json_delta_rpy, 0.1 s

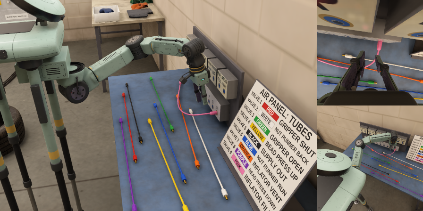R 786 -178 122, 20 2 -98, 13 -99 0, 28. Base. Camera 385 -1384 800, 14 86 -49, 98 -19 -4

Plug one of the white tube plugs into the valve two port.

{"arm": {"position": {"x": -1.8, "y": 6.3, "z": 1.2}, "rotation": {"roll": 0.0, "pitch": -0.1, "yaw": 7.4}}}
